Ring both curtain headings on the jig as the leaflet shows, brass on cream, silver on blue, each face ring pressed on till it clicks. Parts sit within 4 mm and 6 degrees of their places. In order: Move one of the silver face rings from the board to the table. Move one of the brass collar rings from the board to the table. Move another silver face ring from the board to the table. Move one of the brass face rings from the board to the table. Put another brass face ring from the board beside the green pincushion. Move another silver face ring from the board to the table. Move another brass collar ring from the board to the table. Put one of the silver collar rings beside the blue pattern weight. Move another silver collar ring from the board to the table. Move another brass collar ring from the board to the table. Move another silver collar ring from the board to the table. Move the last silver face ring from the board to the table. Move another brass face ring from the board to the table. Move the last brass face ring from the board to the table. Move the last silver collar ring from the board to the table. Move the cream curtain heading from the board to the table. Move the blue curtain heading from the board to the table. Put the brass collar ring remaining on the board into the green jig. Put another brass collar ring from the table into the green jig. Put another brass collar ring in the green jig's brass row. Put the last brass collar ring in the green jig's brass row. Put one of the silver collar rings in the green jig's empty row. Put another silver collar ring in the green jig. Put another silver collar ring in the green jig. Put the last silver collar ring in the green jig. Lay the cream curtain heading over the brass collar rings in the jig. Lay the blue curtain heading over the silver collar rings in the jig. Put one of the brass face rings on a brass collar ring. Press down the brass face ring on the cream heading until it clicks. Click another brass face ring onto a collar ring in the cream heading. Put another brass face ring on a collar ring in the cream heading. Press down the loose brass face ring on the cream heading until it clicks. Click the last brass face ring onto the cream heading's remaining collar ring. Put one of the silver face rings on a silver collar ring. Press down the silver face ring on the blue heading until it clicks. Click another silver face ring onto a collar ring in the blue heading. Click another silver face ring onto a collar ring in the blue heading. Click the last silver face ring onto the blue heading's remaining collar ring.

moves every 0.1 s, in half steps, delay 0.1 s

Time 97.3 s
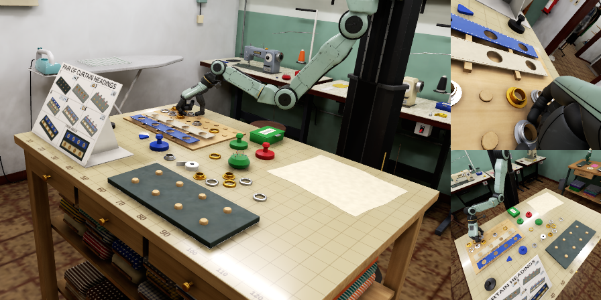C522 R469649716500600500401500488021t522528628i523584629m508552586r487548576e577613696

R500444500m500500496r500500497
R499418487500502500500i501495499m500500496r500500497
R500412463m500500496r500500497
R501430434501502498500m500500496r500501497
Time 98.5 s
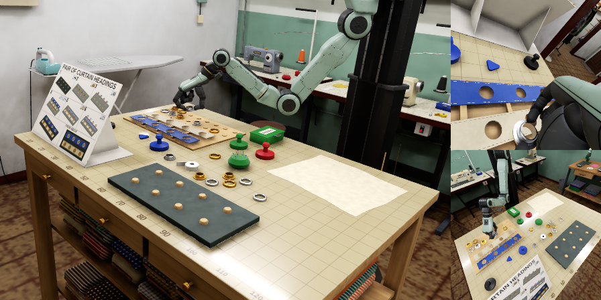C522 R471630666500600501400500497022t522528629i523583631m508554576r487551568e576615674

R503500391498504499500
R503500391500506500500
R503500391
R503500391499504502500
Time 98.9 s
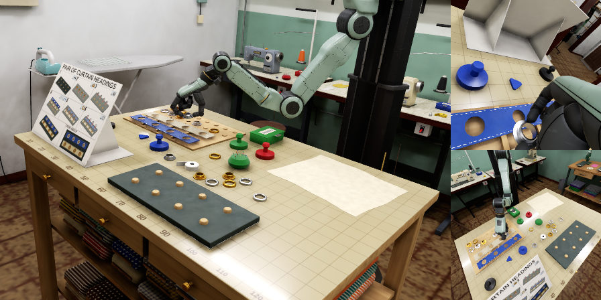C522 R471630644500600500400500501022t522528629i523583631m508554576r487552568e575613663

R504500392499506502500
R503500394500506500500
R503500391500504500500
R503504394500504500500
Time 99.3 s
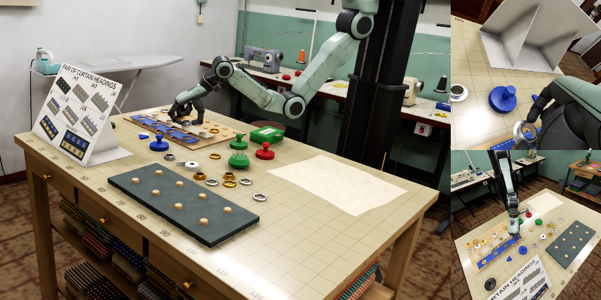C522 R472630620500600501400500505022t522528629i523583631m508554576r487552568e573609651

R502512398499506502500
R502530422
R502556460
R501570488
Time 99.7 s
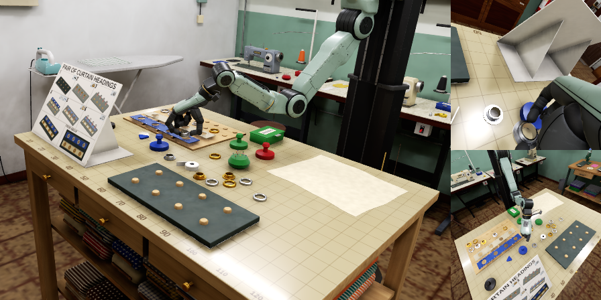C522 R472637599500600501400500508022t522528629i523583631m508554576r487552568e573606643

R500570500
R499558502
R500544503500500500500
R502528501
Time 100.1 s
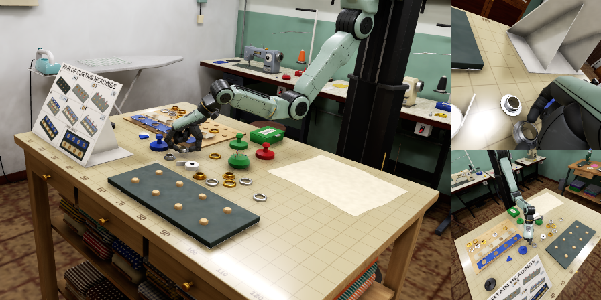C522 R472649599500600500400500508022t522528629i523583631m508554576r487552568e576608644

hold
hold
hold
Rt500503499i500496499
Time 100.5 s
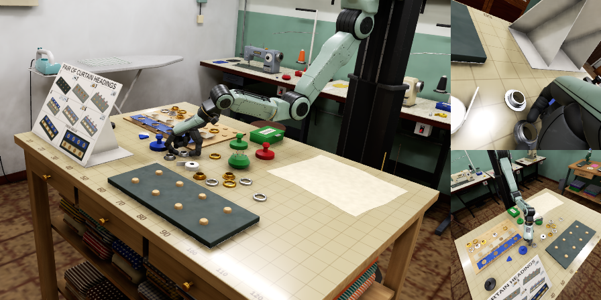C522 R472651599500600500400500508022t522528629i523584630m508554576r487552568e576609644

R500502500t500501500i500499500
R500500500t500499500i500501500
hold
R500498500t500499500i500501500
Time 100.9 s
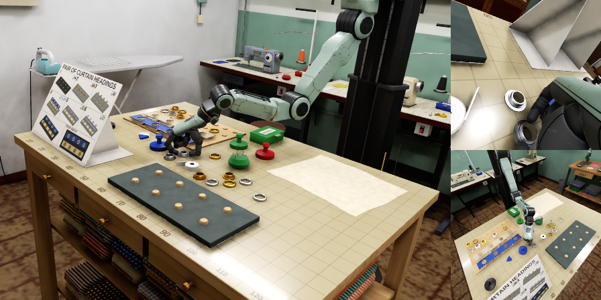C522 R472651599500600500400500508023t522527629i523584630m508554576r487552568e576609644

R500490500t500498500i500502500
R500460500t500496500i500504500m500499502r500499502
R499428504t500497500m500499506r500498506
R498412520i499502500m500498509r500499506
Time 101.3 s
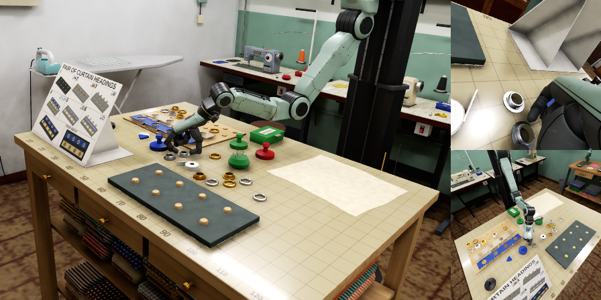C522 R472645599500600500400500508027t522525629i523587630m508553577r487551569e575608643

R495416541m500499509r500499507
R490446572m500500507r500499506
R485476595
R485494605
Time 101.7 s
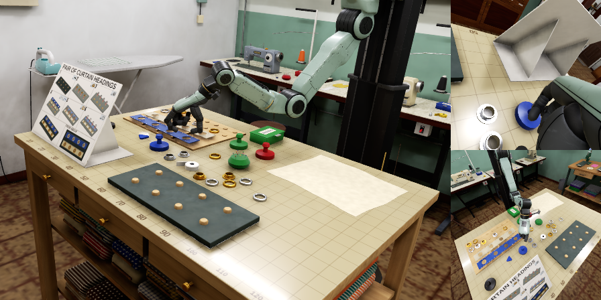C522 R471630611499600500400499508027t522524629i522588630m508552588r487549578e572608649

R486498608m500500501r500500501
R487500607
R485500605
R485500605500498500500
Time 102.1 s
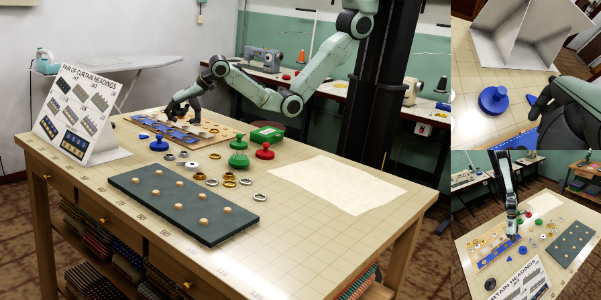C522 R467630635500600500400500508027t522524629i522588630m508552589r487549579e572611660

R485500605
R487500607
R485500605
R485500605
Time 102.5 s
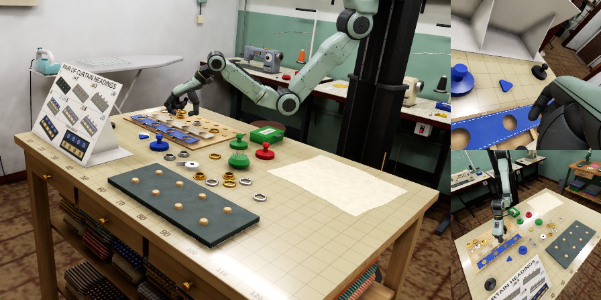C522 R464630659500600500400500507027t522524629i522588630m508552589r487549579e571611671

R486500604
R486502604502498501500
R486506604
R486518604
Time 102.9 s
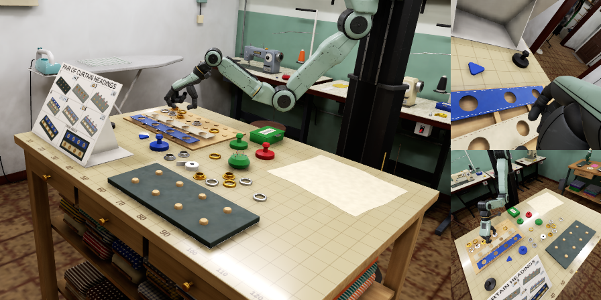C522 R461630685500600500400500505027t522524629i522588630m508552589r487549579e569610682

R487530597500500500500
R490536579
R492532559
R496518532
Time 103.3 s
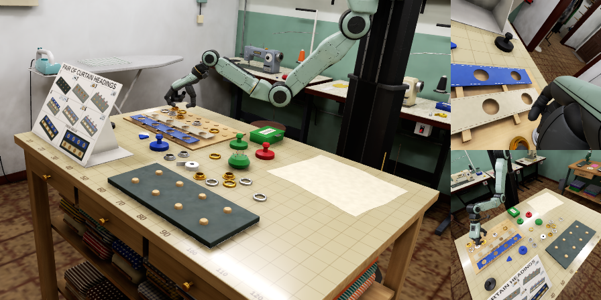C522 R458637702500600500400500505027t522524629i522588630m508552589r487549579e568608690

hold
R500500500
hold
R501504498
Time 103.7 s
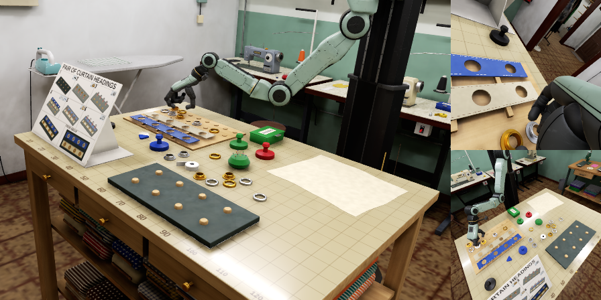C522 R458638705500600500400500505027t522524629i522588630m508552589r487549579e568608690

R501526498
R500550497
R498552499
R500540500
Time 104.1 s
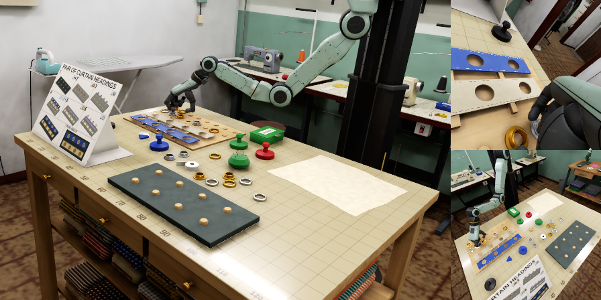C522 R458646704500600500400500505027t522524629i522588630m508552589r487549579e570610690

R502522501
hold
hold
Rt500504500i500497501
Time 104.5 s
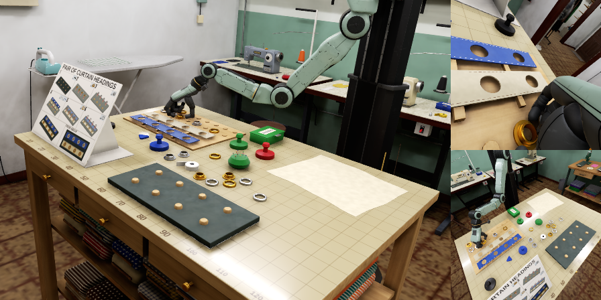C522 R458649705500600500400500505028t522524629i522588630m508552589r487549579e571610690

Rt500506500i500496501
Ri500495501
Ri501495500
Rt500497500i500498500
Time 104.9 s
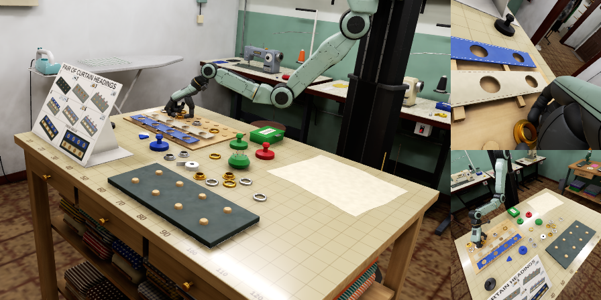C522 R458649705499600500400499505021t522528629i522585631m508552589r487549579e571610690

Rt500500499i500498499
Rt500502499i500497499m500500497r500500497
Rt500504499i500497499m500500496
R501482498i500496499r500500496
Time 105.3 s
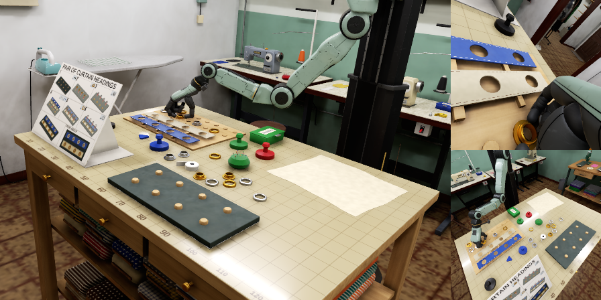C522 R458649705500600500400499506022t522527629i523584630m508552588r487549578e571610690

R500446497i501495499m500500496r500500497
R498416486500498500500t501504499m500500496r500500497
R500412463501496498500m500500496r500500497
R500432436501494498500m500500496r500500497
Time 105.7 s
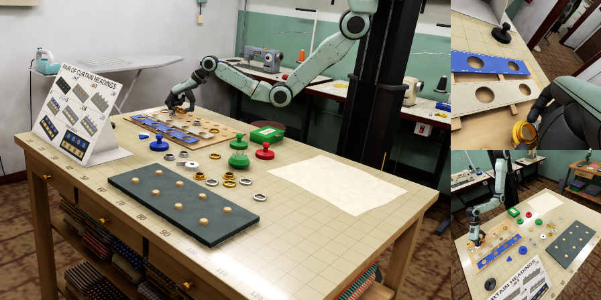C522 R458634701500600500400500504021t523528629i523583630m508552582r487549573e568608689

R498464407500492500500t500505498m500500496r500501497
R499490393500490500500r500501497
R498500390500490497500m500501497r500501497
R500500391498490499500
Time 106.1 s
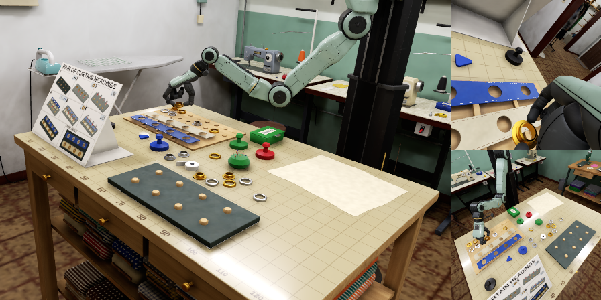C522 R458630682499600501400500498021t523528629i523584631m508553578r487550570e566608680

R500500391500490500500m500501498r499501498
R500500391500490500500
R500498391498490499500
R500500391498488499500
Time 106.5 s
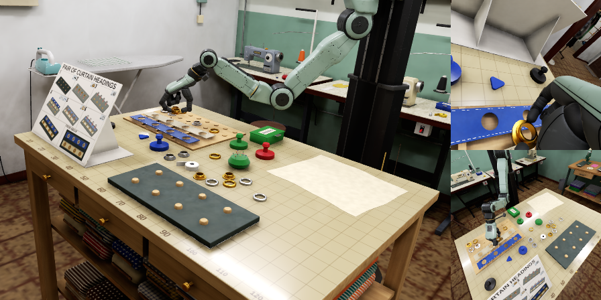C522 R458630654500600501401500490022t523528629i523584631m508554576r486551567e565607670

R498500390499488502500
R498500390499490502500
R500500391500490500500
R502500392500490500500
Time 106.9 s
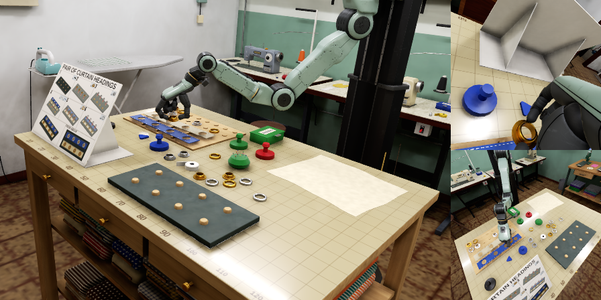C522 R457630633500600501402501483022t523528629i523584631m508554576r486551567e564604659

R499498393499490502500
R499500393499490502500
R500500391499490502500
R500500391497490500500
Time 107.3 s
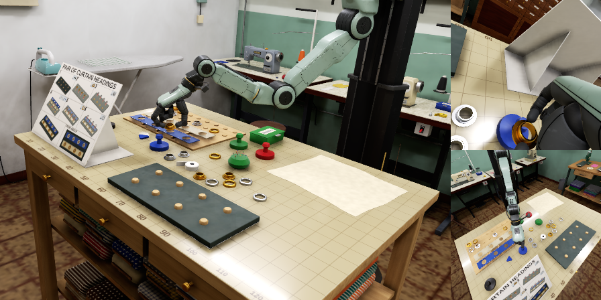C522 R457630608500600501403501475022t523528629i523584631m508554576r486551567e561598648

R499498393499490502500
R499504396499490502500
R500512398499492502500
R499532423499494502500
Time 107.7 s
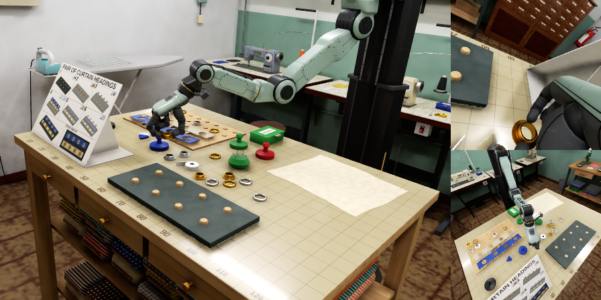C522 R457631584500600501405501468022t523528629i523584631m508554576r486551567e558588636

R501556458499496502500
R501570488
R500568500
R499558504
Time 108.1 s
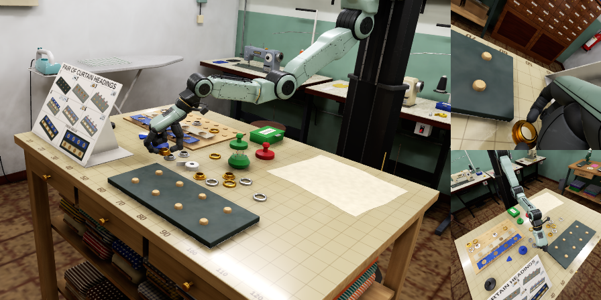C522 R457643576500600501406501465022t523528629i523584631m508554576r486551567e558586633

R499544502
R499528502
R499512502
Rt499504499i501494498r500501500
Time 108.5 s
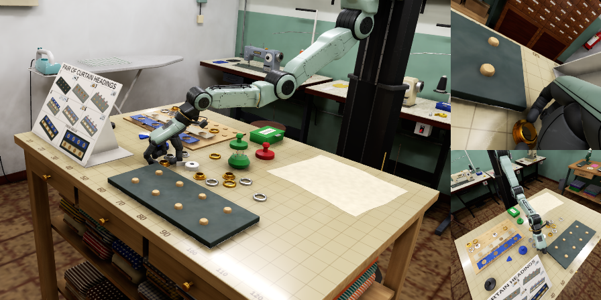C522 R457651576500600500406500465022t523528629i523584630m508554576r486551567e558586634

hold
hold
R502504501t500502499i500497499
Rt501500500i499500500r500499500
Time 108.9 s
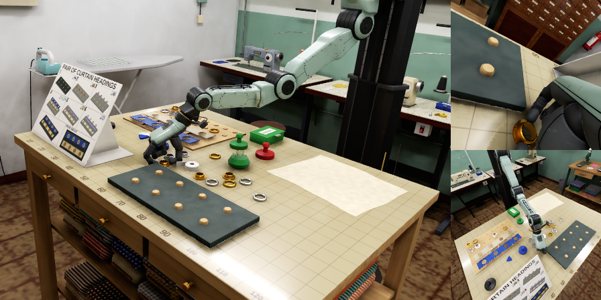C522 R457651576499600500406500465022t522528629i523584630m508554576r486552567e558586634

R500502503t500499500i500501500
R500500503
Rt500498500i500502500
R500492500t500498500i500502500
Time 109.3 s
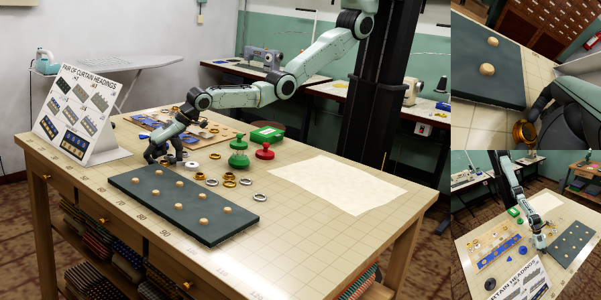C522 R457651576500600500406500465023t523527629i523584630m508554576r486551567e558586634

R500462500t500497500i500504500
R500430503i500503500m500499505r500499504
R500414517i499502500m500499507r500499506
R499414539m500501508r500500508
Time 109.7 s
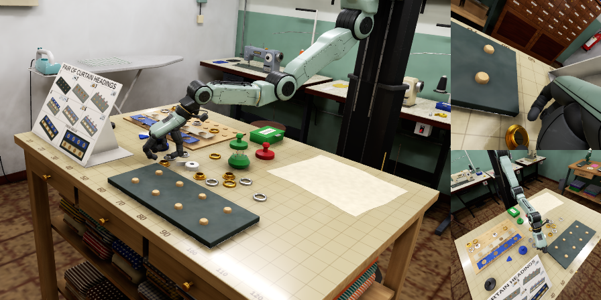C522 R457638578499600500406499466028t523524629i523588630m508553580r486550571e559588635

R494442570501502498500t499500500m500500507r501499507
R491474595m500499506r501499506
R491492605500502497500m500499505
R492498606500504497500
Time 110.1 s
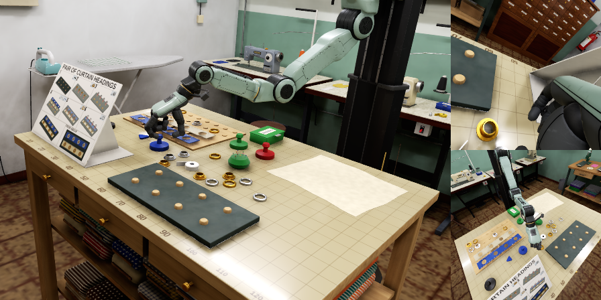C522 R456630593499600500406499467027t522524629i522588630m508552588r487549578e559594644

R494500607501504498500
R492500606
R492500606500504500500
R492500606
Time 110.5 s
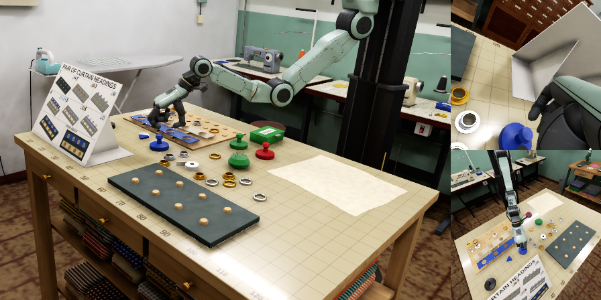C522 R454630617500600500405500469027t522524629i522588630m508552590r487549579e560600656

R492500606501504498500
R492500603
R493500601501502498500
R494500604500504500500
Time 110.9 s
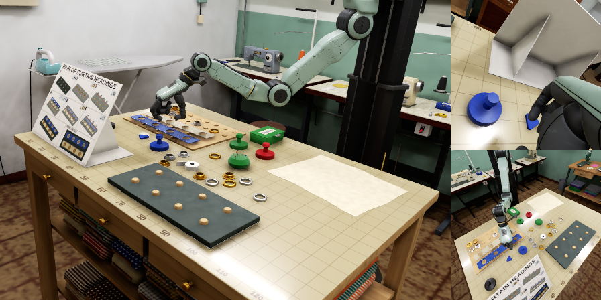C522 R453630640500600500404500471027t522524629i522588630m508552590r487549579e560602667

R494498604500504500500
R494500604501504498500
R492500603
R492500603500504500500
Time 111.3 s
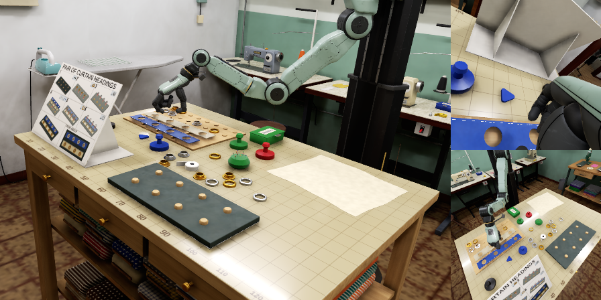C522 R451630664500600500403500474027t522524629i522588630m508552590r487549579e560602678

R492498603
R494500604502502501500
R494502604502504501500
R493506601500504500500
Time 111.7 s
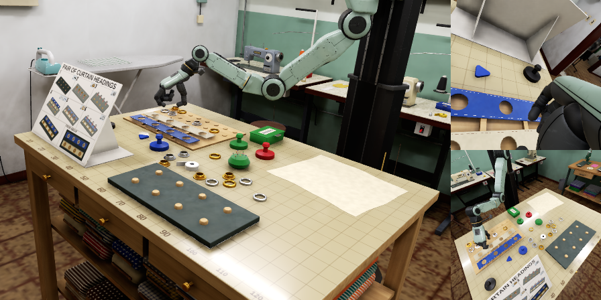C522 R450630687500600500403500476027t522524629i522588630m508552590r487549579e558600688

R493518601501504498500
R494530597
R495534578502502501500
R496532556
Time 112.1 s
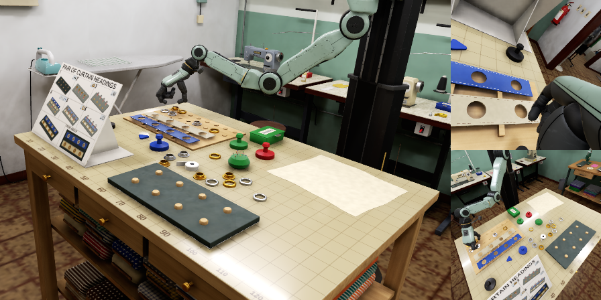C522 R448635709501600500402501478027t522524629i522588630m508552590r487549579e557596698

R498520530502502501500
hold
hold
hold
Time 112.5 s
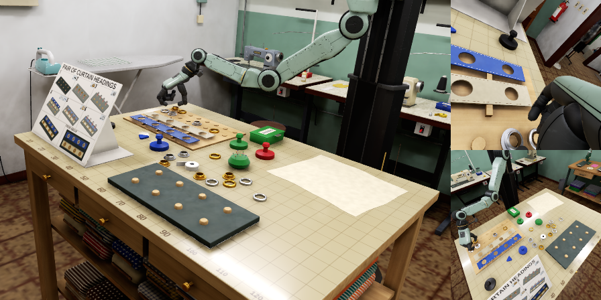C522 R448638715500600501402500479027t522524629i522588630m508552590r487549579e557595700

R501526498
R501552498499500502500
R501554498
R500540500
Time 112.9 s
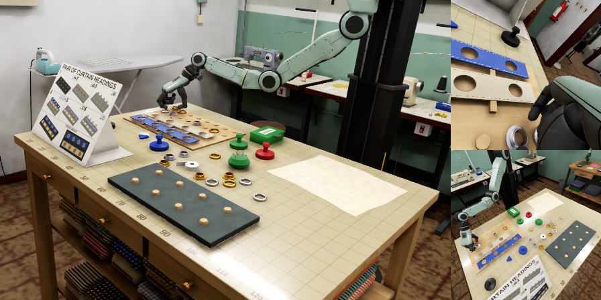C522 R448647714500600500402500479027t522524629i522588630m508552590r487549579e558597699

R500522500500500500500
hold
hold
Rt500502500i500499501
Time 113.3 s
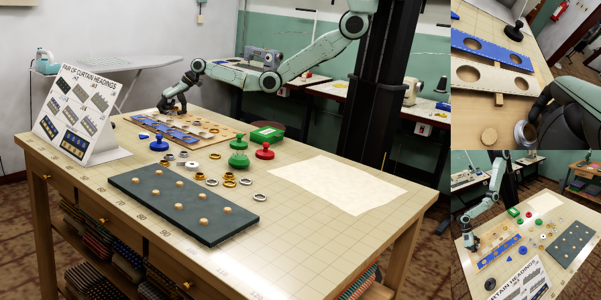C522 R448649714499600500402499479027t522524629i522588630m508552590r487549579e558597700

Rt501505500i501495501
hold
Rt500504500i500495500
Rt500499500i500499500
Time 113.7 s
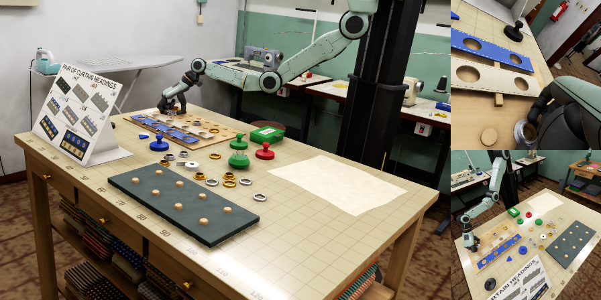C522 R448649714499600500402499479022t522528629i523585631m508552590r487549579e558597699

Rt500501499i500497499m500500499r500500499
R501498498t500502499m500499496r500500496
R500466500t500504499i500496499
R502432497m500500496r500500496
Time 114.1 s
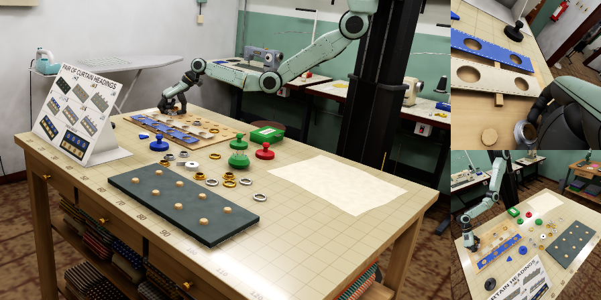C522 R448646714500600500402500479021t522527629i523584630m508552586r487549576e558597699

R507412480500496500500t501505499i501495499m500500496r500500497
R513418458500492500500m500500496r500500497
R522446432500488500500m500500496r500500497
R530478408500482497500t500505498m500500496r500501497
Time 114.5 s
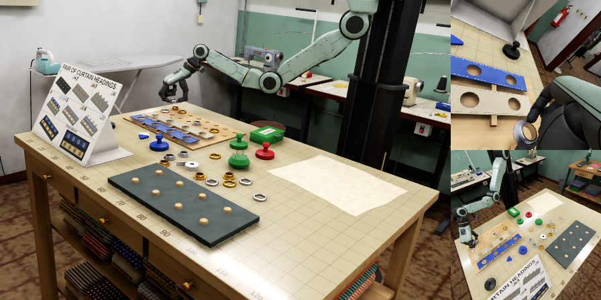C522 R451630706499600500403499474021t522527629i523584631m508552581r487549572e559598696

R532494398500480497500
R532498398498480499500m500500497r500501497
R534500399498480499500
R534500399498480499500m500501498r499501498
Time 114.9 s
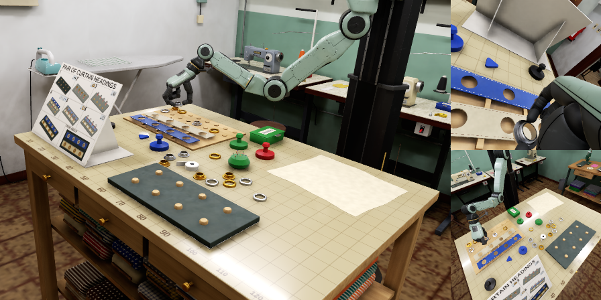C522 R458629683499600500408499460021t522528629i523584631m508552578r487550569e563604687

R534500399498482499500
R534500399498482499500
R535500401500480497500m500501499r500501499
R535500401500480497500
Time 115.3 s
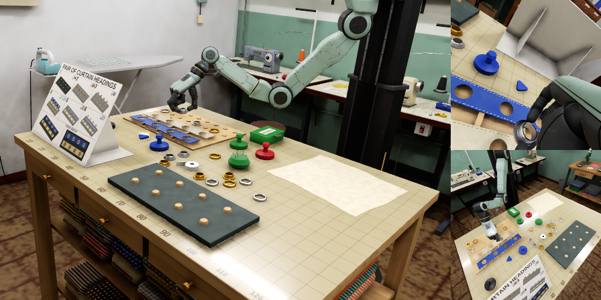C522 R466630661500600500415500447022t522528629i523584631m508553576r486551568e567608678

R533500400498480499500
R533500400500480500500t500503499i500496498m500500501r500500501
R535500401500482500500m500500502r500499502
R535500401498482499500t500502499i500497499m500499504r500498504
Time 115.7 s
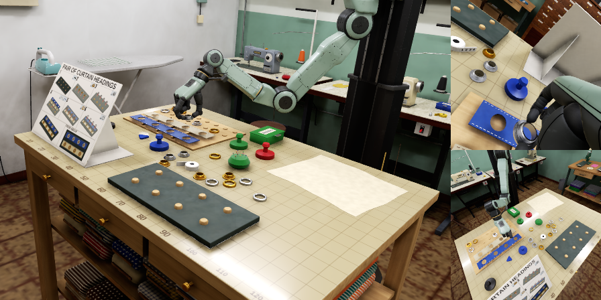C522 R474630636500600501425500434022t522528629i522584631m508554577r486551569e570610670

R535500401498482499500t501502499m500499504
R532498402498480499500r500499503
R532500402498480499500
R533502403499482502500
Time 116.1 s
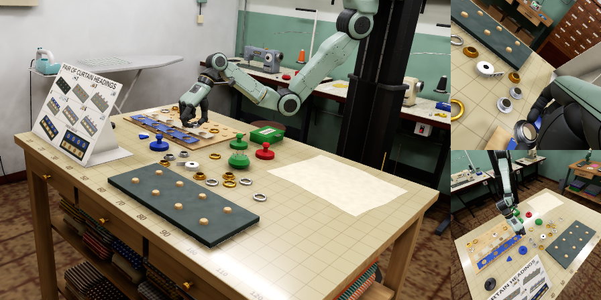C522 R481630616500600501435501424022t523528629i522584631m508553581r486550572e571610661

R531512409499484502500
R528526421498486499500
R517548453498490499500
R506564485
